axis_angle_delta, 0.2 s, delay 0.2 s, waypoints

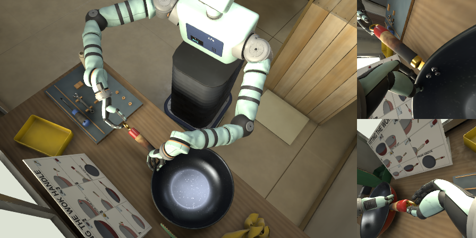R 642 -65 154, -11 97 -20, 81 -2 -59, 17, tips 14 26 104, 17 57 105, 3 55 105. L 701 139 82, 46 28 -84, -11 96 26, 0, tips 13 -34 103, 18 -43 105, 3 -43 103. Base. Camera 905 305 1070, -39 -20 -90, -55 83 6

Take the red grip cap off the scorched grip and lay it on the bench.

right position: -0.2 -1.8 0.7; gripper: 4.5; thumb: -0.1 -1.6 0.0; index: 0.0 1.2 0.0; middle: 0.0 1.4 0.0
left position: 0.0 0.0 0.1; rotation: -0.36 0.21 0.91 0.5; gripper: 0.0; thumb: 0.8 -4.1 -3.1; index: -0.3 2.6 -1.8; middle: 0.2 2.0 -1.5
base: -0.1 -0.1 0.1
